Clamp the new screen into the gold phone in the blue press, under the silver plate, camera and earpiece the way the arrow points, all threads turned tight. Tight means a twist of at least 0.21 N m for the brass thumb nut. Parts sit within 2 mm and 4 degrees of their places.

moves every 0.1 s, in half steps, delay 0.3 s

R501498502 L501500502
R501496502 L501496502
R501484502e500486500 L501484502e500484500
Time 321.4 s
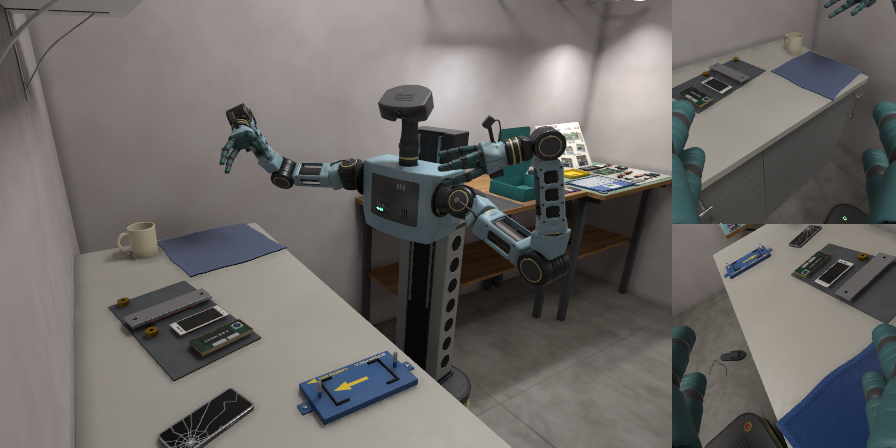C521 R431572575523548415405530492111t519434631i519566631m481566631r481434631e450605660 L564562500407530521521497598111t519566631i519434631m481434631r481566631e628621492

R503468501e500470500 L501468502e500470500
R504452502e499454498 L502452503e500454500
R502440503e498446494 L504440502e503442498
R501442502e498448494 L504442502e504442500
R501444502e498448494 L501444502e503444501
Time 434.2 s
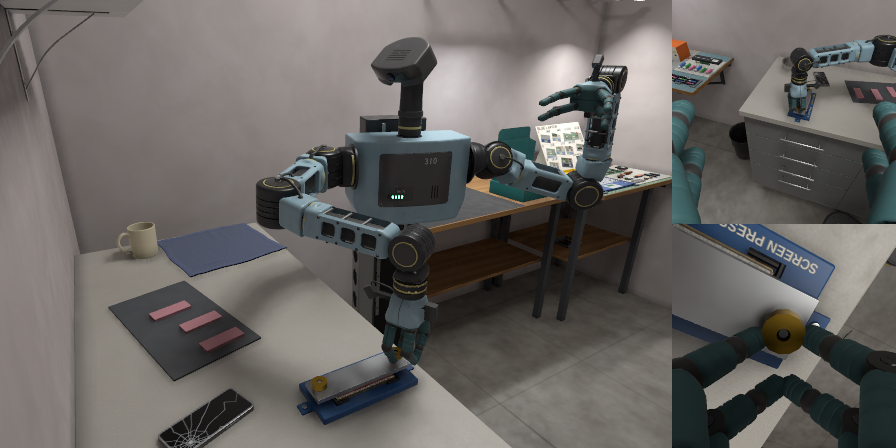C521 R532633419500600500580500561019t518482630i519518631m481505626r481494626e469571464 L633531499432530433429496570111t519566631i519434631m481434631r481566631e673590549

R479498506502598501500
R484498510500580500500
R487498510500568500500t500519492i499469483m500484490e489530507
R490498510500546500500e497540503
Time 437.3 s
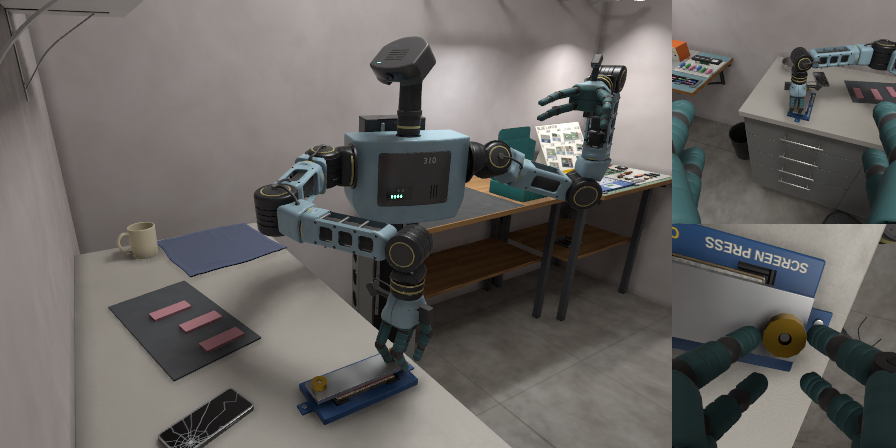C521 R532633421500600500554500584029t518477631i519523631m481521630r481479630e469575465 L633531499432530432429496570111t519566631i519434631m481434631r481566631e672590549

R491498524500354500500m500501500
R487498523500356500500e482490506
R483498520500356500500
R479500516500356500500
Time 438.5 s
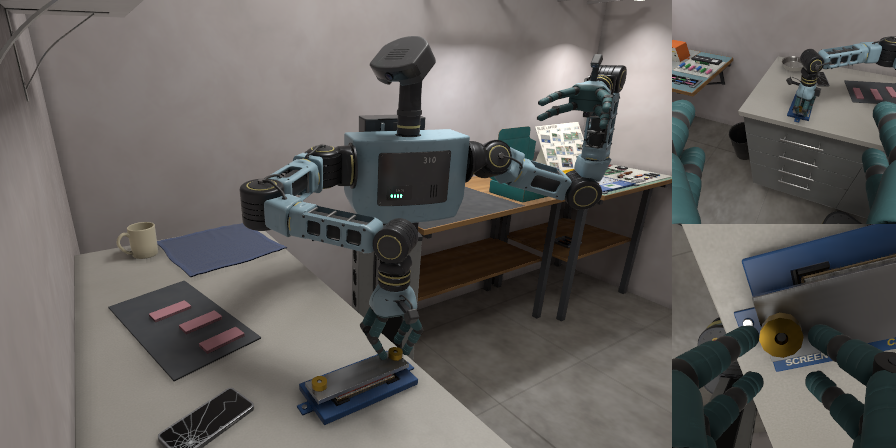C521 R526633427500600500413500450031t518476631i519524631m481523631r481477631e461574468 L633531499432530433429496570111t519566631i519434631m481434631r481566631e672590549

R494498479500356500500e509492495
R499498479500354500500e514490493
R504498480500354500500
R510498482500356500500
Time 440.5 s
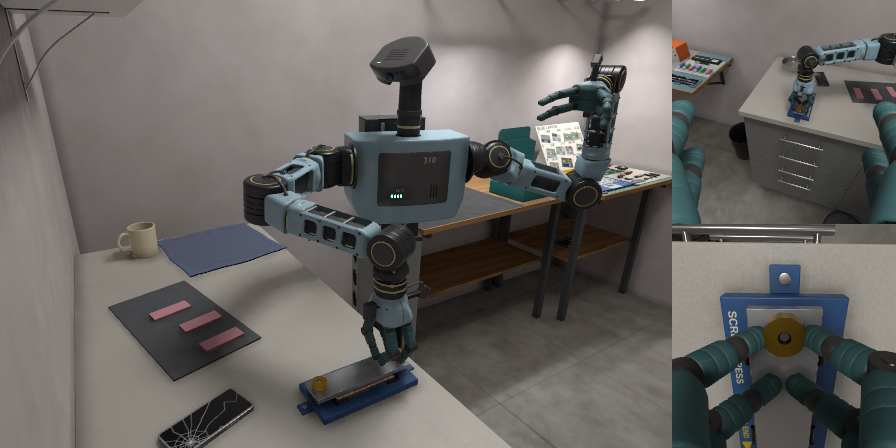C521 R524633422500600500524500403019t518483630i519518631m481505626r481495626e462571467 L632531499432530433429496570111t519566631i519434631m481434631r481566631e672590549

R508498522500646500500t500520491i500470485m500486492r500514492
R512498520501646498500t500519492i500471486m500487493r500513493
R516498516500646497500t500518492i500472486m500488493
R517498511498644499500i500472487r500512494
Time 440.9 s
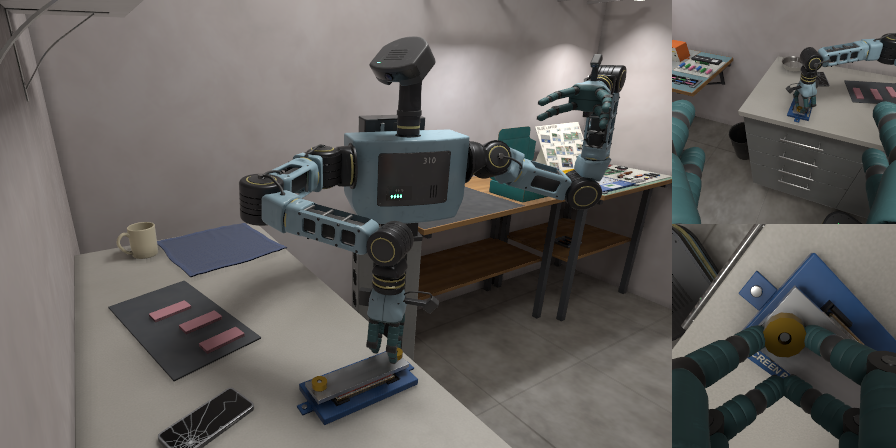C521 R525634426500600500440500420019t518483630i519519631m481505626r481494626e461570468 L633531499432530433429496570111t519566631i519434631m481434631r481566631e673590549

R519498508500644500500t500518493i500473487
R520498504500644500500
R521498497500646500500
R519498492498646499500
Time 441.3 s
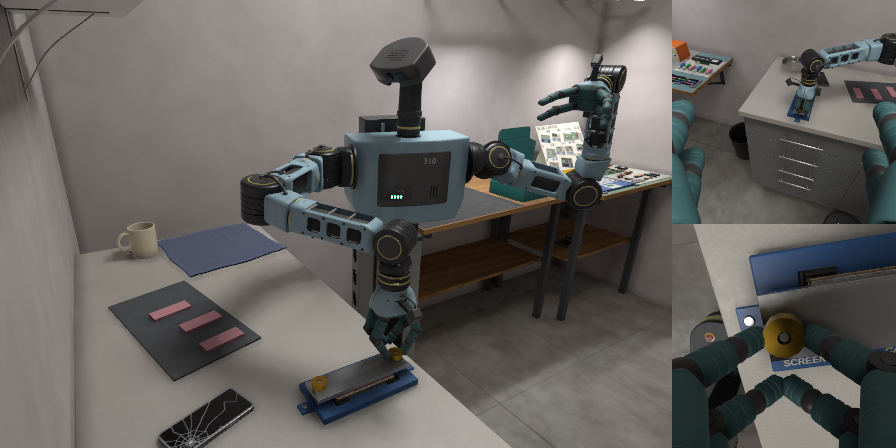C521 R528634428500600500400500495019t518483631i519518631m481505626r481494626e462571467 L633531499432530432429496570111t519566631i519434631m481434631r481566631e673590549

R516498487498646499500m500489494r500511494e519496492
R513498485498644499500
R508498481500644500500t501517493i500474488m500490494
R504498480500644500500
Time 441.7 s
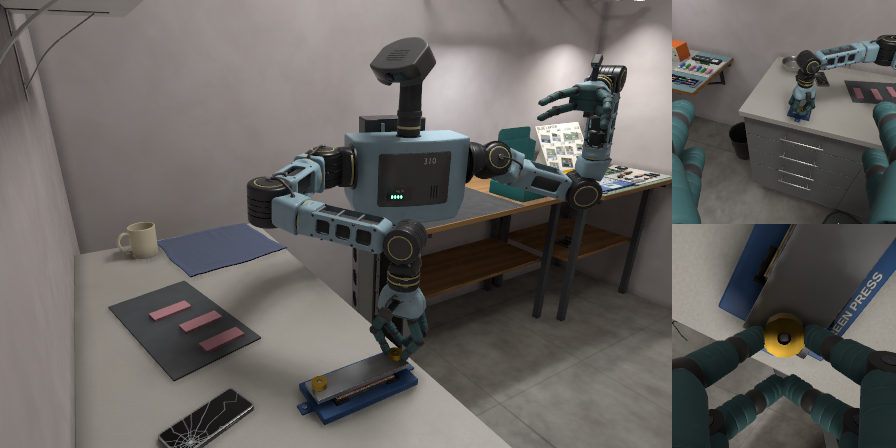C521 R532634427500600500425500566019t518482631i519518631m481505626r481494626e466572466 L633531499432530432429496570111t519566631i519434631m481434631r481566631e673590549

R499498479500646500500r500510495
R494496479498646499500
R487496481498644499500
R483498483500644500500
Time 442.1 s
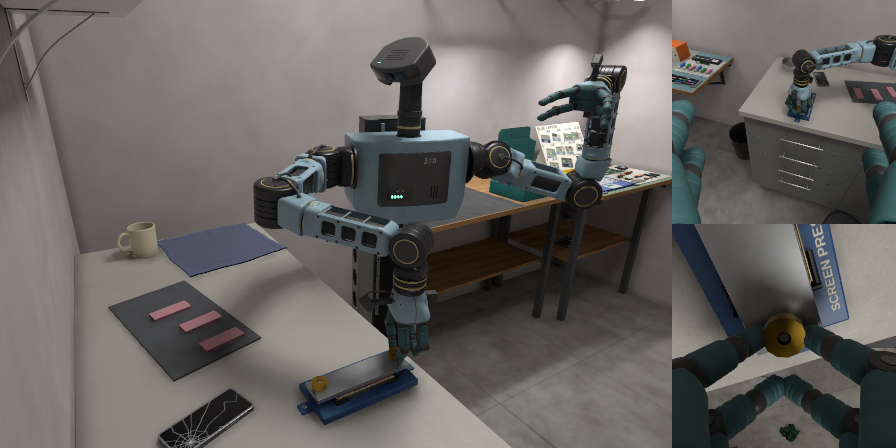C521 R533634422500600500515500599019t519482631i519518631m481505626r481494626e469572465 L633531499432530432429496570111t519566631i519434631m481434631r481566631e673590549

R480498486500644500500
R476496491500644500500e493496502
R475496495500640500500e489494504
R479496501500614500500
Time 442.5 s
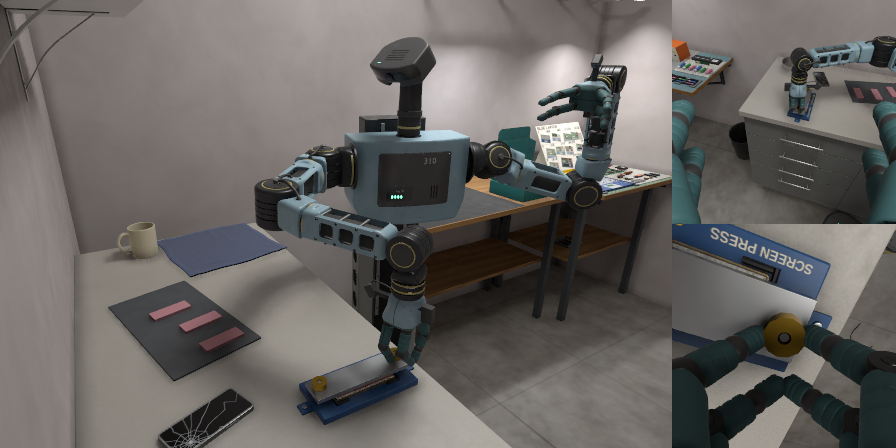C521 R531634419500600500586500551019t519482631i519518631m481505626r481494626e469573465 L633531499432530432429496570111t519566631i519434631m481434631r481566631e673590549

R485496503500584500500
R488498505500564500500
R488496505500556500500
R492496506500552500500e497528503
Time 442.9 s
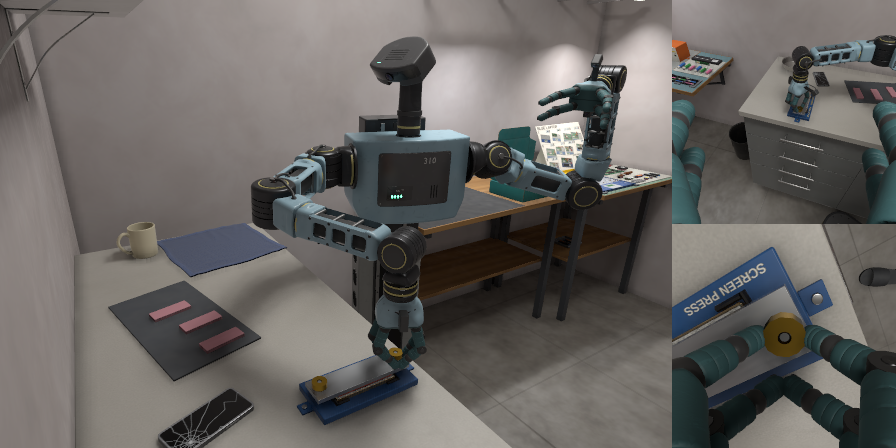C521 R528634418500600500599500487019t519482631i519518631m481505626r481494626e467572465 L633531499432530433429496570111t519566631i519434631m481434631r481566631e672590549

R493496505500540500500e502550504
R493496505500524500500e502544504
hold
hold
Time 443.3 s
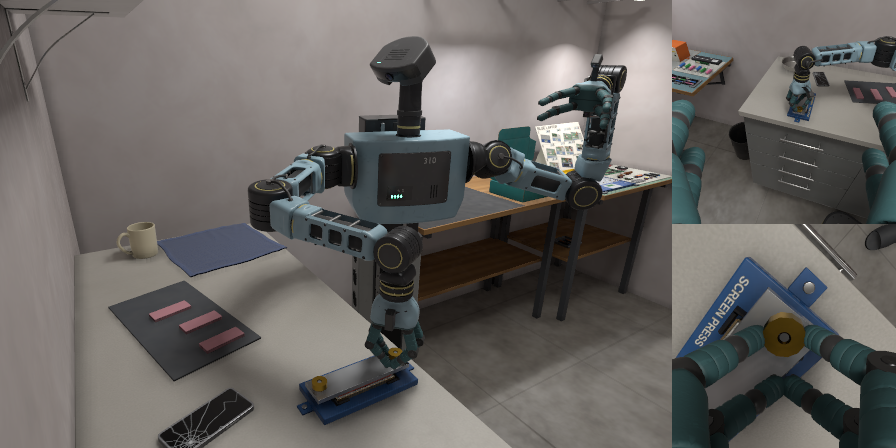C521 R526634419500600499592500461019t519482631i519518631m481505626r481494626e466576466 L632531499432530433429496570111t519566631i519434631m481434631r481566631e672590549

hold
R499498502501498498500t500516494i501475488m500490495
R500498503501494498500t500508498i500487496m500495498r500505498
R500496503500486500500t500499500i500501500m500501500r500499500
R504496501500468500500t500498500i500502500m500502500r500498500
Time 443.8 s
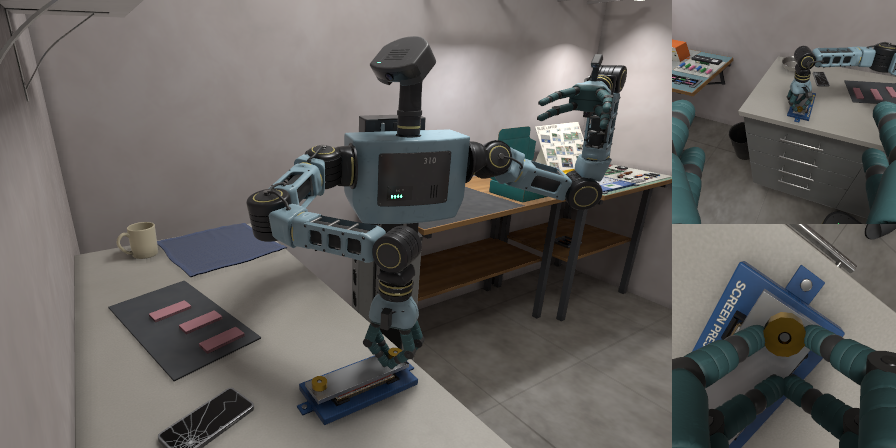C521 R526634419500600499590500457019t519483631i519519631m481505626r481494626e466579467 L633531499432530432429496570111t519566631i519434631m481434631r481566631e672590549

R507498501500446500500t500496500i500504500m500504500r500496500
R513498500500414500500t500496500i500504500m500504500r500496500
R517500501500388500500
R519500505500372500500t500499500i500501500m500508503r500492503
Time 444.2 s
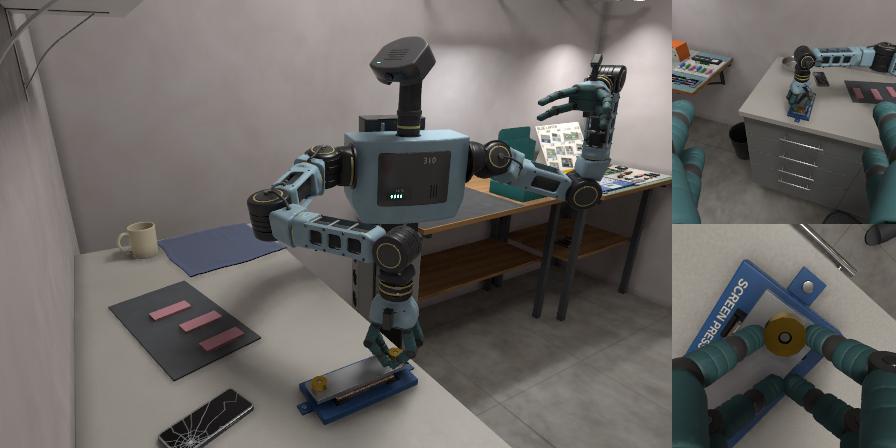C521 R527633419500600500595500469024t519480631i519521631m481507627r481492627e466579466 L632531499432530432429496570111t519566631i519434631m481434631r481566631e672590549

R519500508500366500500m500510503r500490503
R515498513500366500500m500510503r500490503
R513498516500366500500m500507502r500493502
R510498519500366500500m500505502
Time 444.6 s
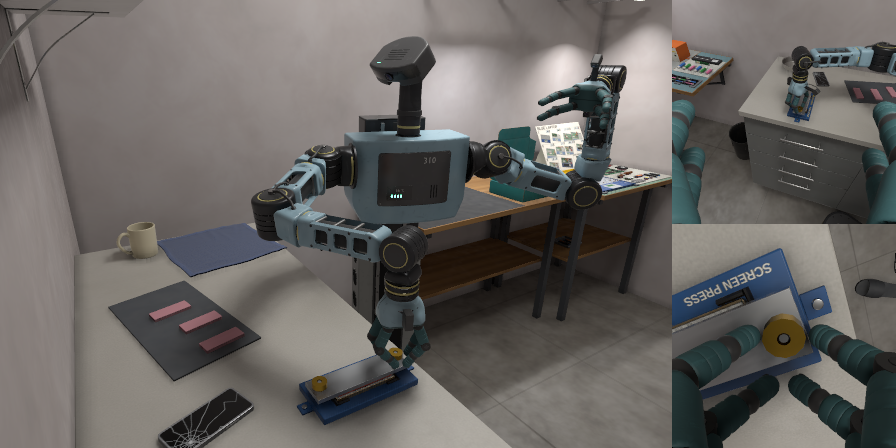C521 R530633419500600500594500535031t519477631i519524631m481513628r481486628e469578465 L633531499432530432429496570111t519566631i519434631m481434631r481566631e672590549

R508500522500364500500t500499500m500503501
R502500523500364500500r500498501
R497500523498364499500
R494498523498366499500
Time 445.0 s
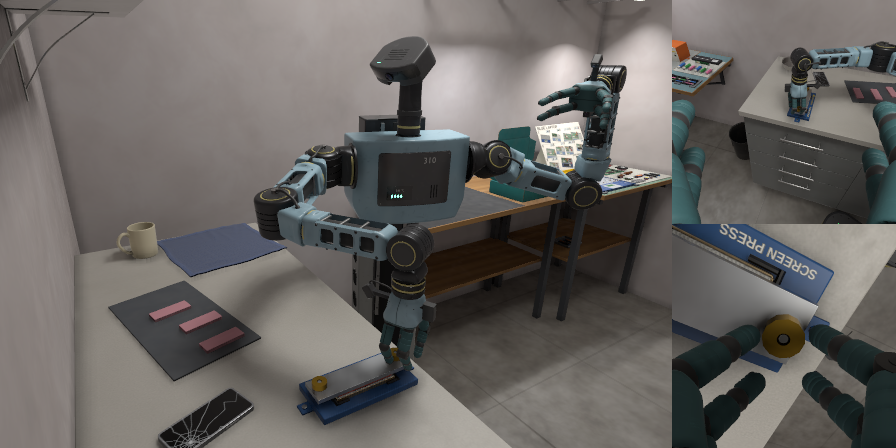C521 R533633422500600500528500596031t519477631i519524631m481522631r481478631e469578465 L633531499432530432429496570111t519566631i519434631m481434631r481566631e672590549

R489498522500366500500
R486498520500366500500
R482500516500364500500
R479500513500364500500
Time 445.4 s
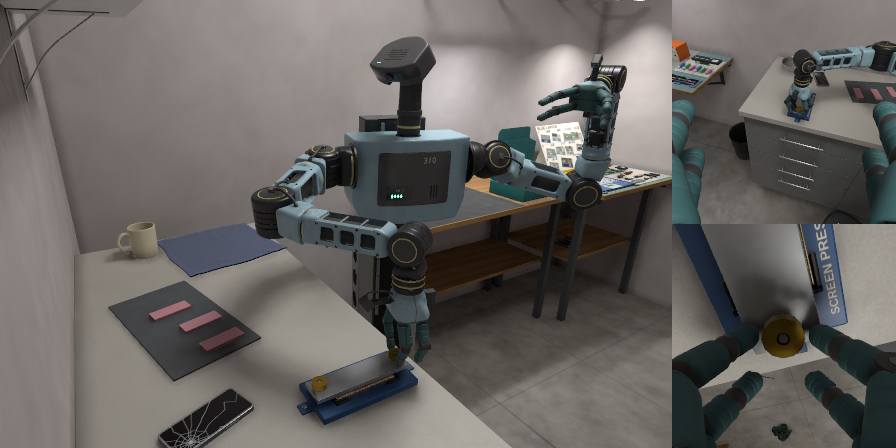C521 R533633425500600500457501590032t519476631i519524631m481523631r481476631e467577466 L633531499432530433429496570111t519566631i519434631m481434631r481566631e672590549

R477500509500364500500e482488506
R476498504500366500500
R476498498500366500500
R477498494500366500500
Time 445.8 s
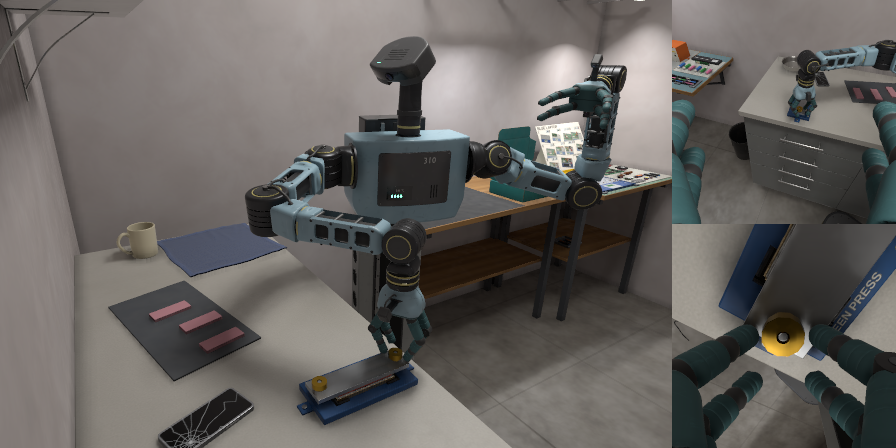C521 R530633428500600500404500529032t519476631i519524631m481523631r481476631e463576467 L633531499432530433429496570111t519566631i519434631m481434631r481566631e672590549

R479500491500364500500
R482500488500364500500
R486500486500372500500
R490498490500412500500
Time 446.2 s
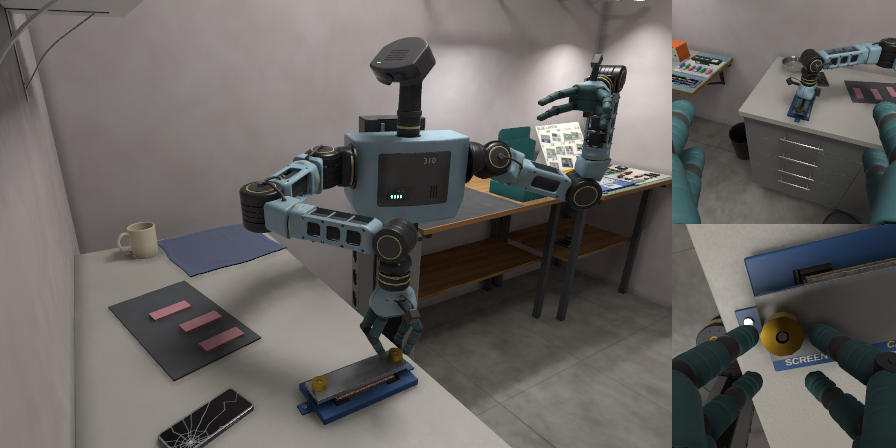C521 R526633427500600500414500450032t519476631i519524631m481523631r481476631e461575468 L633531499432530433429496570111t519566631i519434631m481434631r481566631e673590549

R495498496500456500500
hold
hold
hold
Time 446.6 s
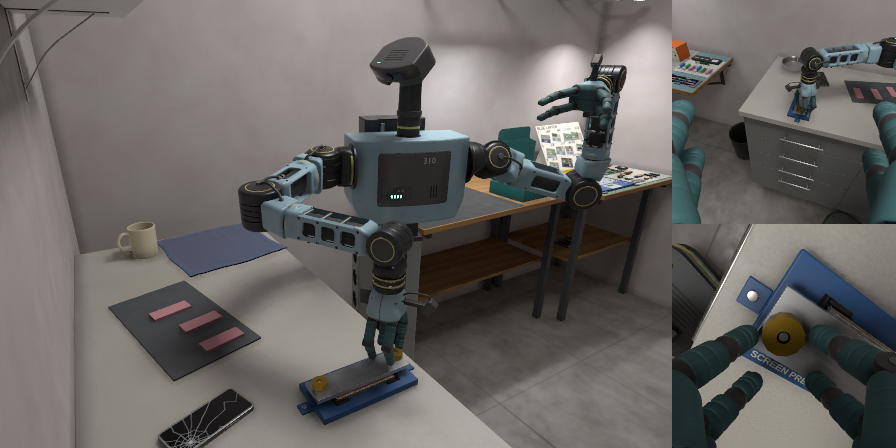C521 R524633425500600500464500407032t519476631i519524631m481523631r481476631e461575468 L633531499432530432429496570111t519566631i519434631m481434631r481566631e673590549

Rt500506500i500493500m500494500r500507500
R499500502498504499500t500512500i500487500m500488500r500513500
R499500502498508499500t500510500i500491500m500491500r500509500
R500500503500516500500t500508496i500485494m500487495r500513494
R501500506500534500500t500521489i500467481m500472483r500528483
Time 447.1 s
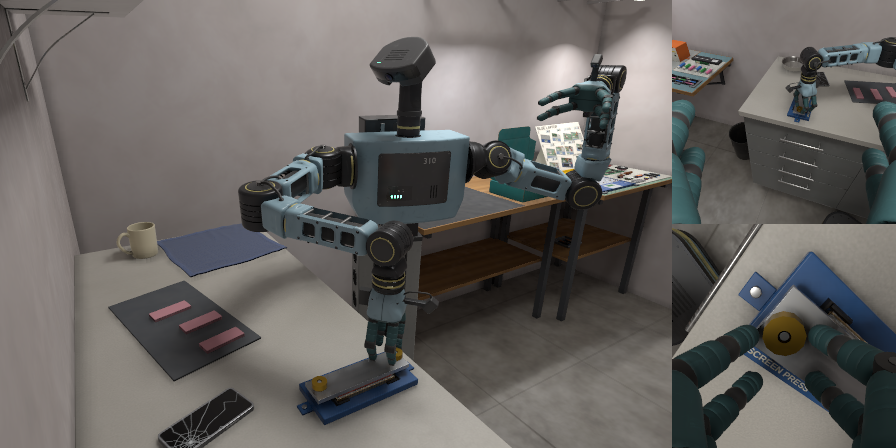C521 R524633425500600500466500406025t519479631i519521631m481520631r481479631e461575468 L633531499432530432429496570111t519566631i519434631m481434631r481566631e673590549

R504500508500554500500t500530481i500455466m500463470r500537470
R505498512500584500500t500531481i500455465m500469474r500531474
R511498515500606500500t500534480i500454464m500468473r500532473
R514498514500620500500r500532474e509496495
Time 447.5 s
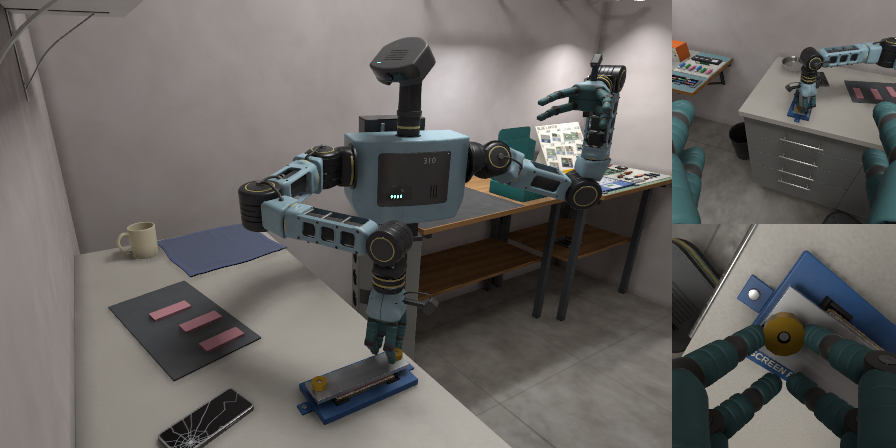C521 R524634425500600500449500414019t519482630i519517631m481505626r481495626e460575468 L633531499432530433429496570111t519566631i519434631m481434631r481566631e673590549

R517498511500626500500e514496493
R518498507500628500500
R519498502498628499500
R520498498498628499500
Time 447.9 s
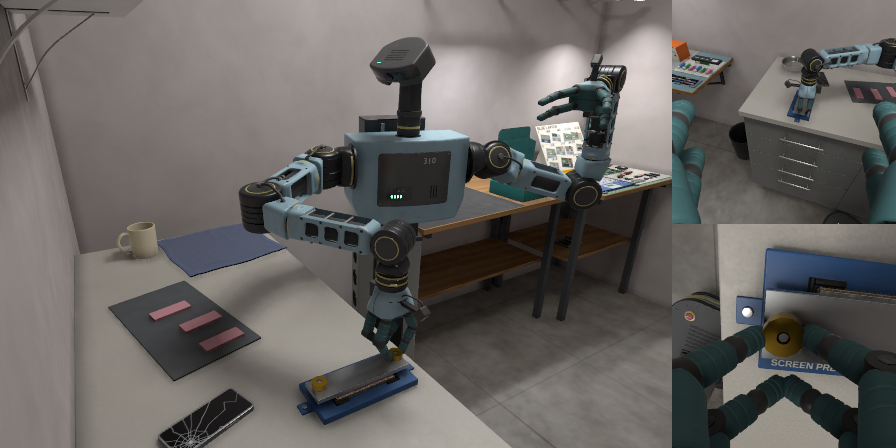C521 R526634427500600500410500456018t519482630i519517631m481505626r481495626e462575468 L633531499432530432429496570111t519566631i519434631m481434631r481566631e672590549

R518498494498628499500
R516496490498628499500
R513496487498626499500
R510496485498626499500
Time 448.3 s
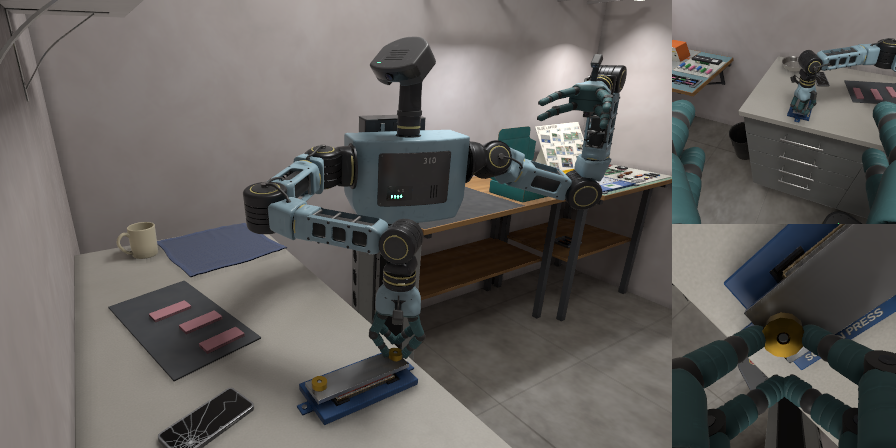C521 R530634428500600500405500533018t519483630i519517631m481505626r481495626e465576467 L633531499432530432429496570111t519566631i519434631m481434631r481566631e672590549

R507496482498626499500
R502496481498628499500
R500496482500626500500
R496496483500618500500
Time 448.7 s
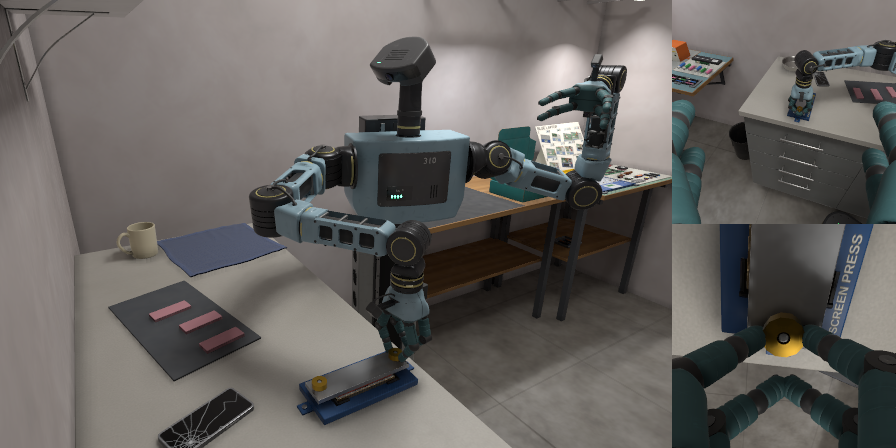C521 R533634425500600500455500589018t519483630i519517631m481505626r481495626e468577466 L633531499432530432429496570111t519566631i519434631m481434631r481566631e672590549

R493496484500606500500
R492496488498590499500
R492496491497578500500
R491496492499564502500
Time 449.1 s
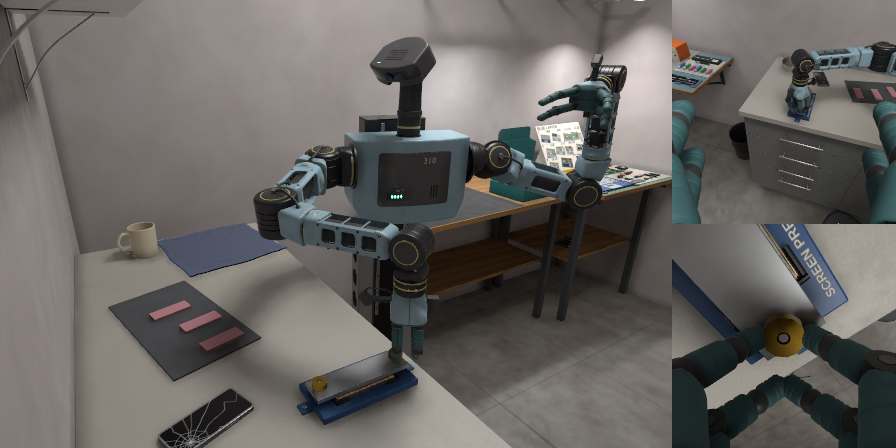C521 R533634421500600501535499594018t518483630i519517631m481505626r481495626e469578465 L633531499432530432429496570111t519566631i519434631m481434631r481566631e672590549

R491496495500552500500
R494496498500534500500
hold
hold
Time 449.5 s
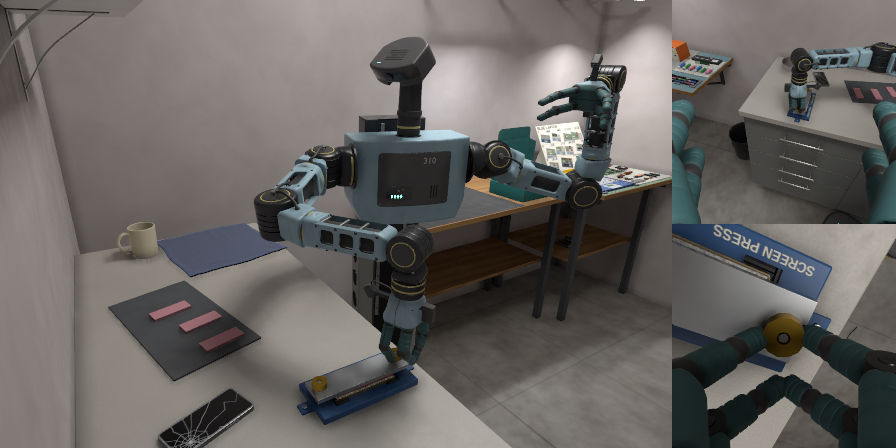C521 R532634420500600500568500574018t518483630i519517631m481505626r481495626e470579465 L633531499432530432429496570111t519566631i519434631m481434631r481566631e672590549

hold
hold
Rt501518493i500472486m500482489r500518489
Rt500501500i500501500m500499500r500499500
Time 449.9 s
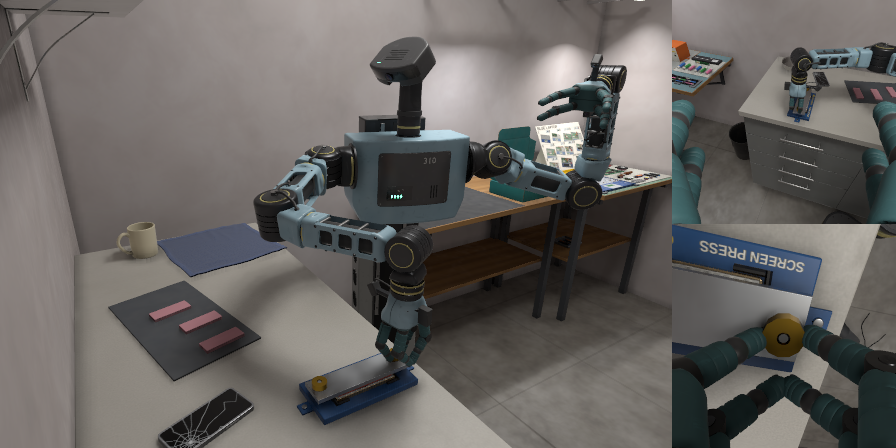C521 R532634420500600500575500567019t518482630i519518631m481505626r481495626e469579465 L633531499432530432429496570111t519566631i519434631m481434631r481566631e672590549

Rt500498500i500502500m500502500r500498500
Rt500496500i500503500m500504500r500497500
Rt500493500i500506500m500512502r500489502
Rt501492500i500506499m500514503r500486503
Rt501497500i500504499m500513503r500487503
Rm500509502r500491502
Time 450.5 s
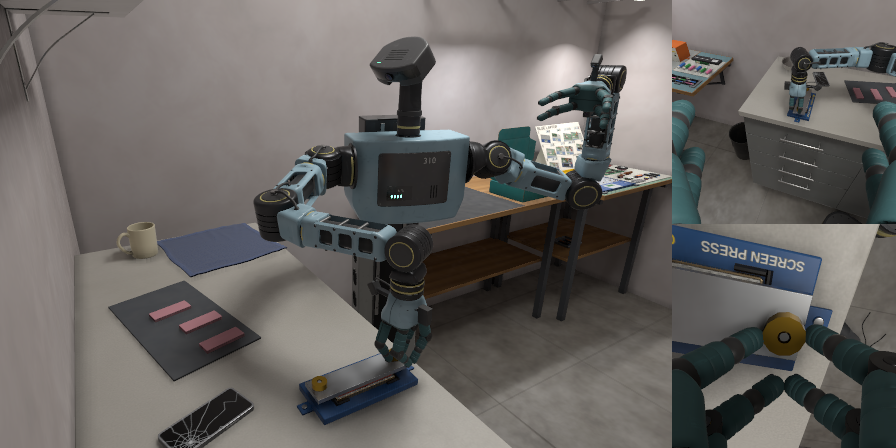C521 R532633420500600500575500566028t518478630i519522632m481510627r481490627e469578465 L633531499432530432429496570111t519566631i519434631m481434631r481566631e672590549

Rm500506502r500494502
hold
Rt500500501
hold
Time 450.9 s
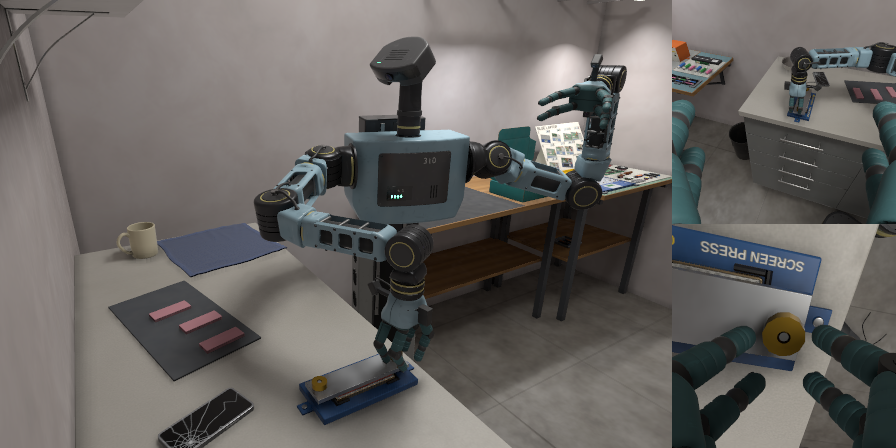C521 R532633420500600500575500566035t518474630i519526631m481523630r481477630e470578465 L633531499432530432429496570111t519566631i519434631m481434631r481566631e672590549

Rm500501500r500499500
hold
R494490501500496500500
R488470498500488500500
R471460491500464500500
R444466483500432500500
R421480474500402500500
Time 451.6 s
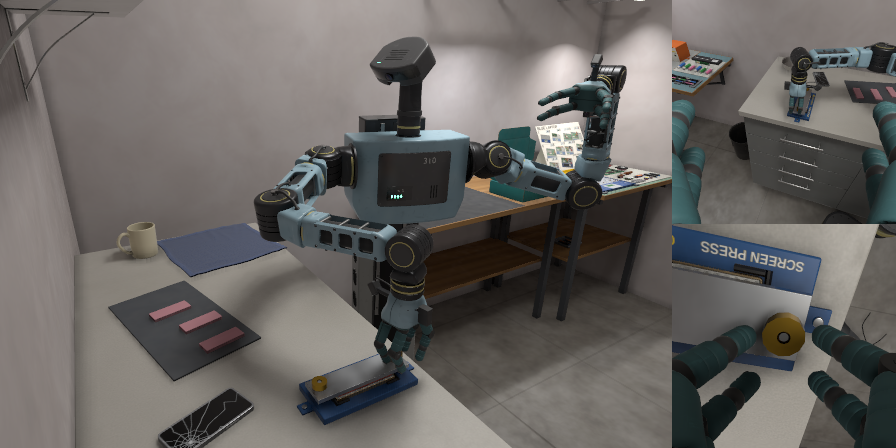C521 R531632419500600500573500568035t518474631i519526631m481525631r481475631e469578465 L633531499432530432429496570111t519566631i519434631m481434631r481566631e672590549

R407490468500384500500e459482515
R401496465500376500500
R401498465499374502500
R403502467499376502500
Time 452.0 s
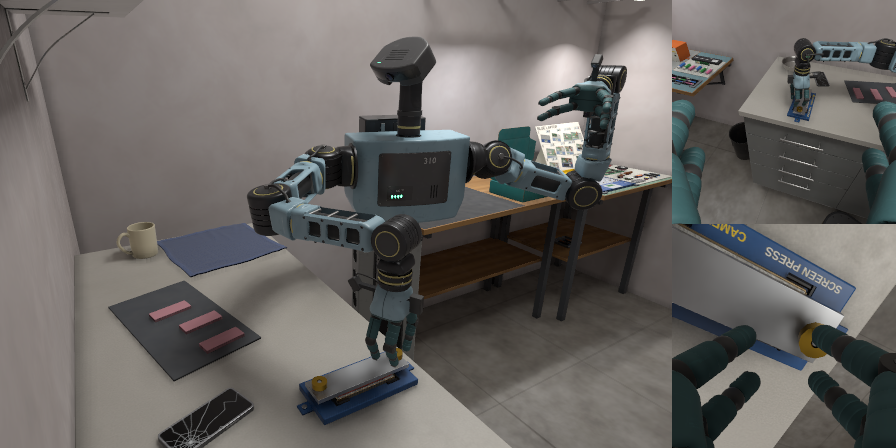C521 R522627416500600500539500592035t518474631i519526631m481525631r481475631e463575467 L633531499432530432429496570111t519566631i519434631m481434631r481566631e672590549

R407506468499380502500
R422518475499402502500
R449536484500436500500
R475538492500466500500
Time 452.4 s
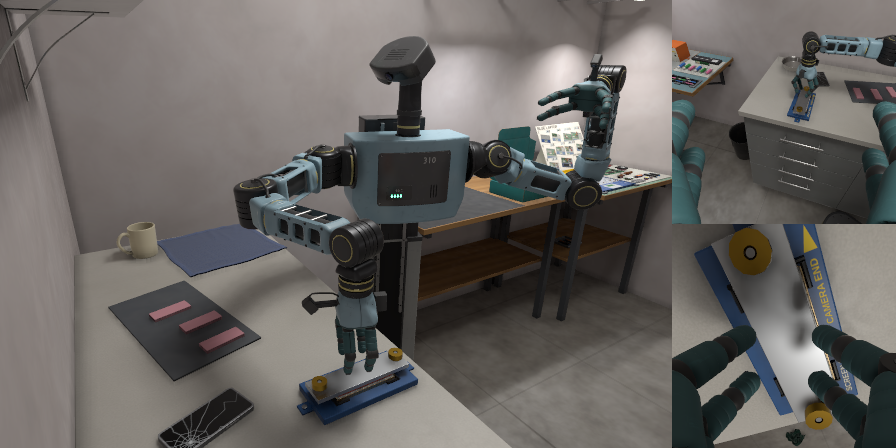C521 R502627409500600500457500590035t518474631i519526631m481525631r481475631e457573470 L632531499432530432429496570111t519566631i519434631m481434631r481566631e672590549

hold
R499508502
hold
hold
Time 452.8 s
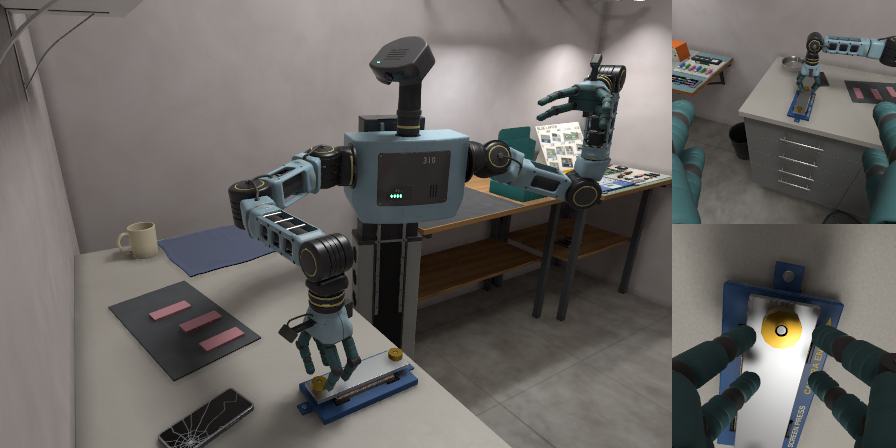C521 R496633406500600501433500574035t518474631i519526631m481525631r481475631e455575471 L632531499432530432429496570111t519566631i519434631m481434631r481566631e672590549

hold
R499500502500502500500t500513500i500489501m500488500r500512500
R502500501500504500500
R502498501500510500500t500512499i500488500m500488500r500512500
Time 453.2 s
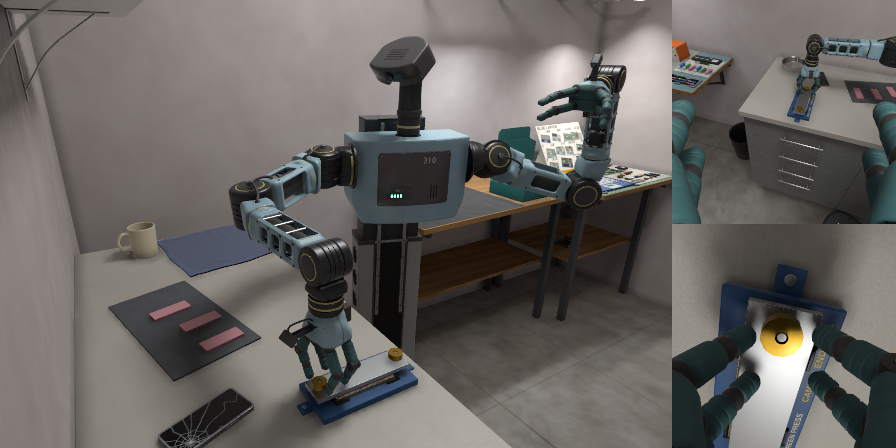C521 R496633406500600500432500573035t518474631i519526631m481525631r481475631e455575471 L632531499432530432429496570111t519566631i519434631m481434631r481566631e672590549

R502498501500516500500t500508497i500492497m500492497r500508497
R501500498500534500500t500520490i500472485m500476486r500524486
R503500497498556499500t500530481i500458470m500465473r500535473
R505498491498588499500t500532480i500456467m500468474r500531474
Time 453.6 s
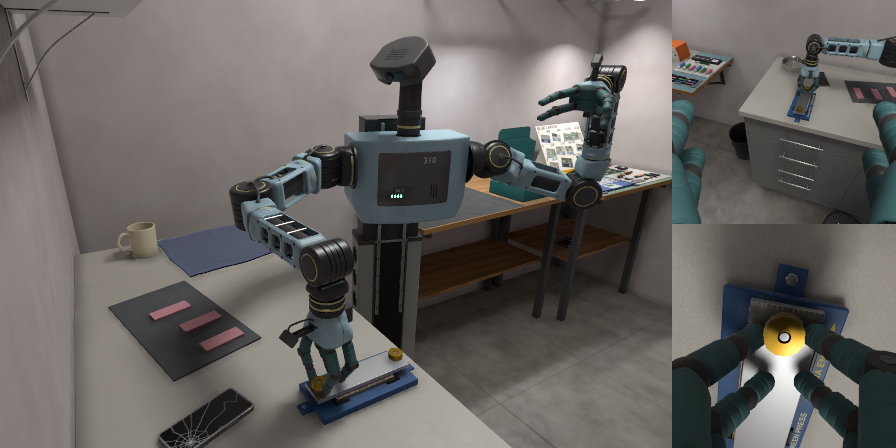C521 R497633406500600500437500578022t518482632i519520632m481511630r481489630e456575471 L633531499432530432429496570111t519566631i519434631m481434631r481566631e672590549

R504498485500616500500t501532480i500456467r500530476
R501496483500634500500m500470475
R498496480499640502500
R492496481499642502500t500532481
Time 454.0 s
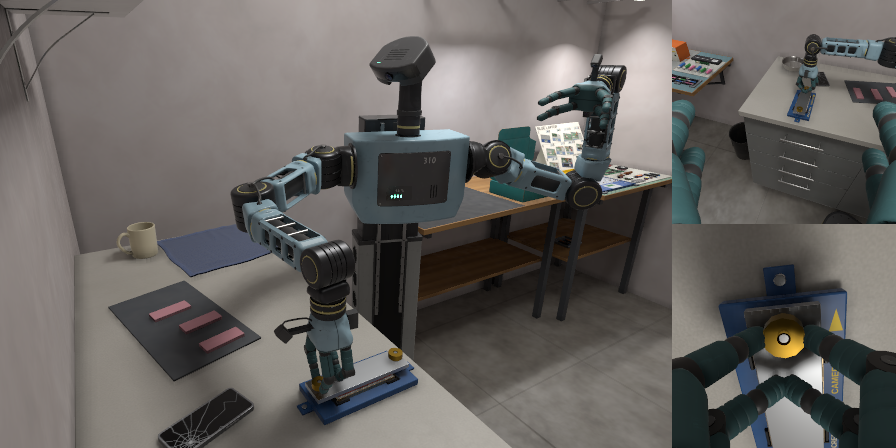C521 R497634404500600500477500597019t518483630i519518631m481505626r481495626e458576470 L632531499432530432429496570111t519566631i519434631m481434631r481566631e672590549

R487496484499640502500
R485496487500628500500
R485496493500612500500
R485496496499594502500
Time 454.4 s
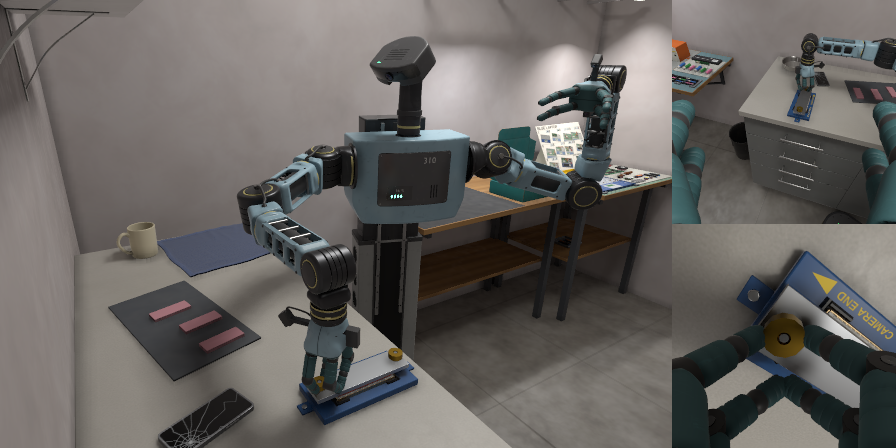C521 R497634400500600500558500581019t518483630i519518631m481505626r481495626e461576468 L632531499432530432429496570111t519566631i519434631m481434631r481566631e672590549

R488496498499578502500
R490496500499566502500
R492496501500554500500
R494496501500534500500
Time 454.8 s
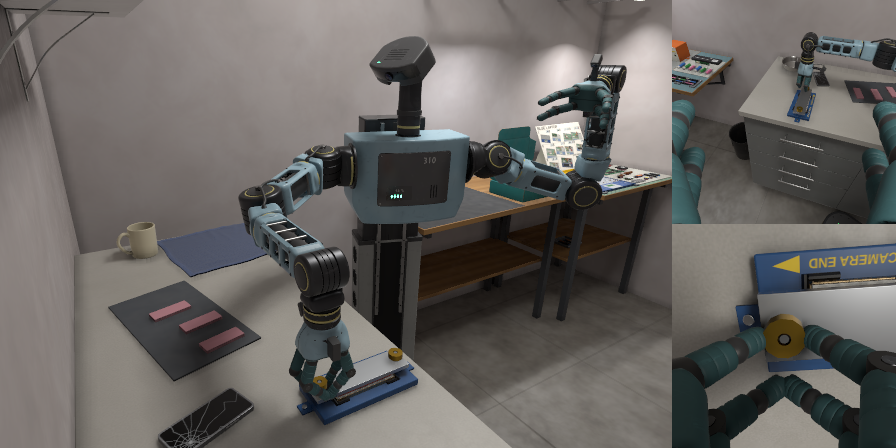C521 R494634398500600500596500529019t517483630i519518631m481505626r481495626e462577468 L632531499432530432429496570111t519566631i519434631m481434631r481566631e672590549

R496496502500518500500
Ri500455466
hold
R500496510
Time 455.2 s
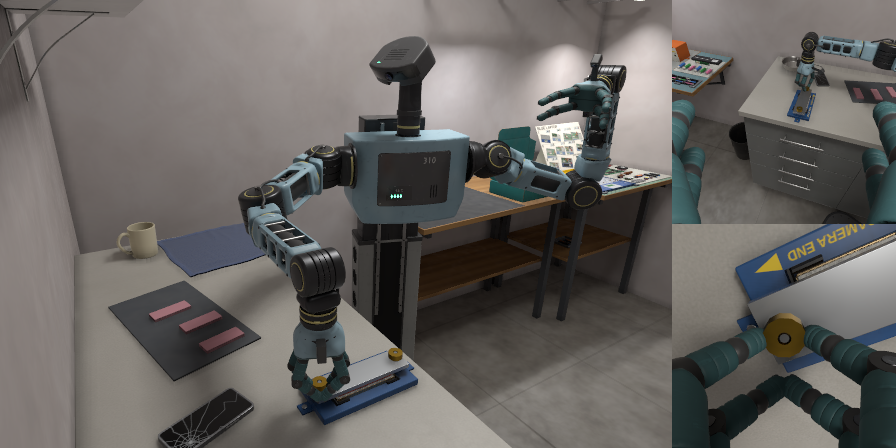C521 R493634398500600500599500511019t517483630i519519631m481505626r481495626e461577468 L632531499432530432429496570111t519566631i519434631m481434631r481566631e672590549

R500496510500502500500
R497496510500520500500
R492496509500542500500
R491496511502556501500e500496500
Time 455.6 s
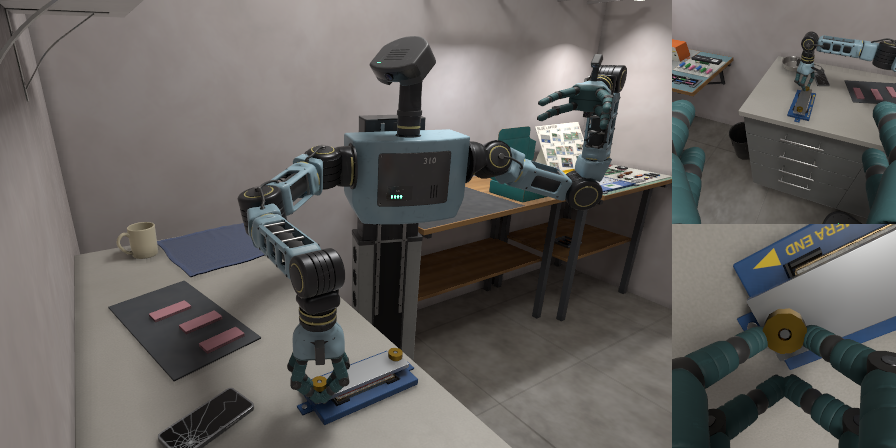C521 R493634397500600500600500509018t518484630i519518630m481505626r481495626e461577468 L632531499432530433429496570111t519566631i519434631m481434631r481566631e672590549

R490496512502562501500t501530483i499456466e498492499
R491496514502564501500e497498503
R492494516500562500500e493502505
R494494516500550500500t503531482i500457468e497500500
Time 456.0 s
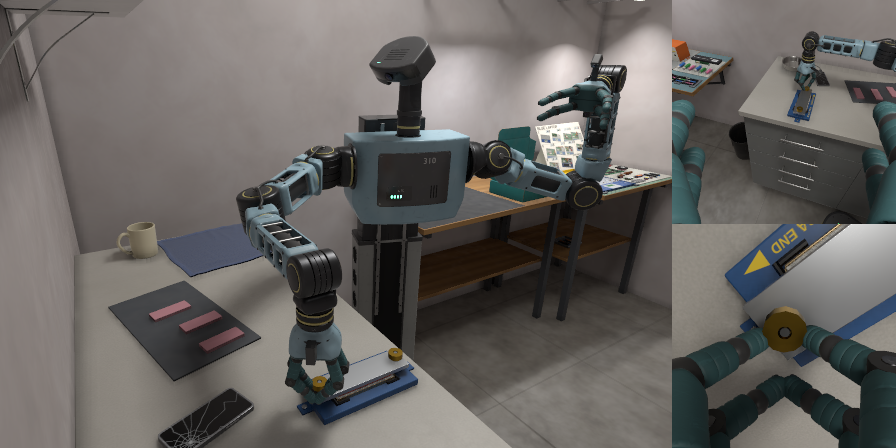C521 R491634397500600499597500475017t516484629i519517630m481505626r481495626e460576469 L632531498432530433429496570111t519566631i519434631m481434631r481566631e672590549

R501494521501536498500
R505494525503526500500t502523485i500461471
R510492526503522500500
R511494525503520500500
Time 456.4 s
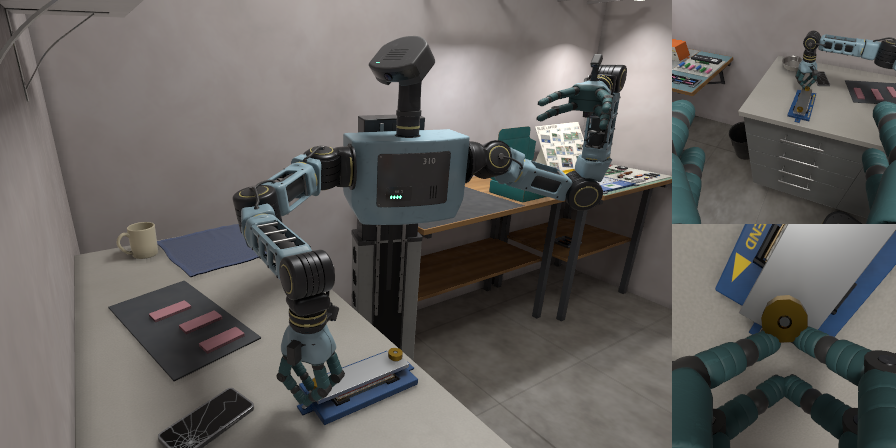C521 R489634396500600499586499450005t517492627i519513629m481505626r481495626e459576469 L631531498433530433429496570111t519566631i519434631m481434631r481566631e672590549

R511494525503518500500
hold
Rt502521487i500462470m500467473r500532474
R520492527500498500500t502514493i500467474
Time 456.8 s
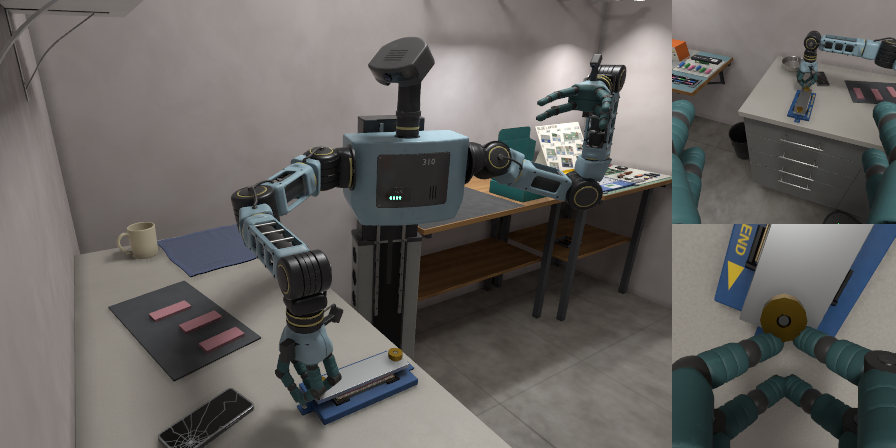C521 R487634396500600499577500436000t517499623i519507627m481505626r481495626e458576470 L631531498433530433429496570111t519566631i519434631m481434631r481566631e672590549

Rt502513493i500468475m500468474r500532475
Rt502512493i500468476m500469476r500531476
Rt502510495i500469479m500471480r500529480
R505492509499500502500t502508496i500472481m500474483r500525483
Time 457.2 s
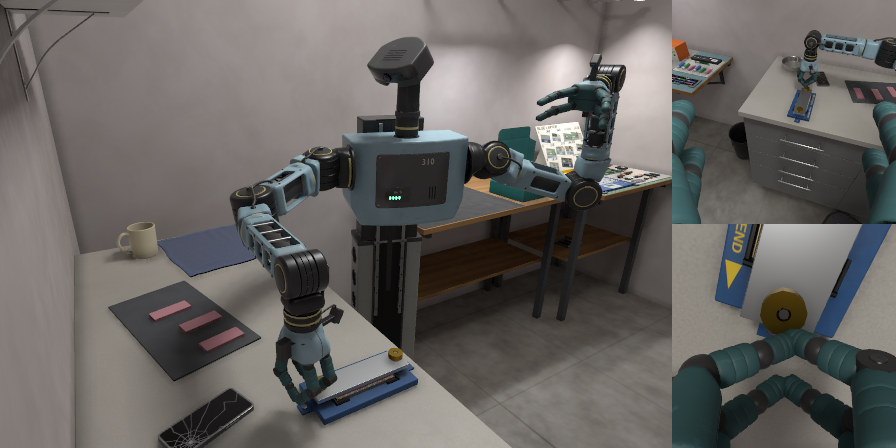C521 R487634396500600499576499435000t517502623i519507628m481505626r481495626e458576470 L631531498432530433429496570111t519566631i519434631m481434631r481566631e672590549

Rt502508496r500526483
Rt502509496i500470480m500473482
Rt501510495r500527482
Rm500472481
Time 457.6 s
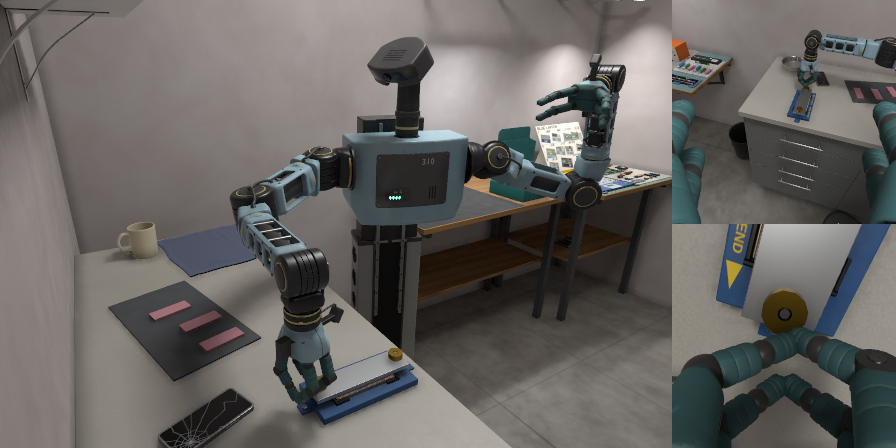C521 R487633396499600498575499434000t517502624i519507628m481505627r481495627e458576470 L632531499433530432429496570111t519566631i519434631m481434631r481566631e672590549

R502498504500500500500i500470479r500528481
Rt501509494r500527481
R502498504t501508494i500470478m500473480
Ri500472479r500526481
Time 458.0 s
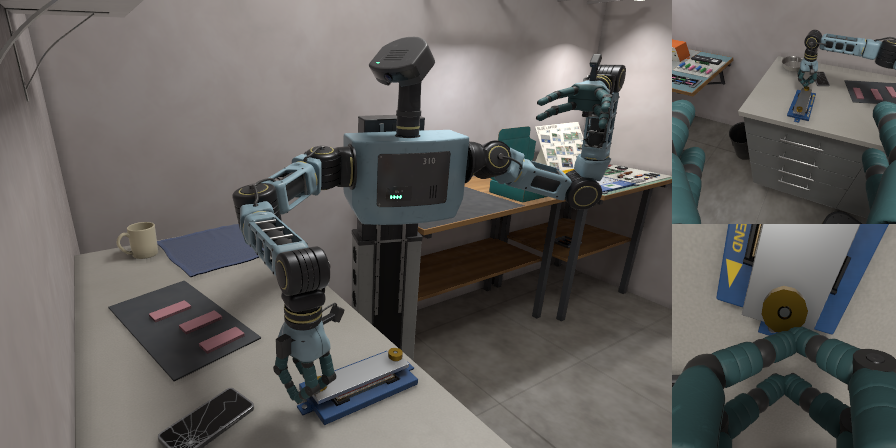C521 R487633396499600498575499434000t517502624i519508630m481505628r481495628e459576469 L632531499433530432429497570111t519566631i519434631m481434631r481566631e673590549

Rt501507494i500473480m500474480
Rt501507494i500474480m500475480r500525480
R499498504500500500500t501506494i500475480m500476480r500524480
Ri500476481r500523481
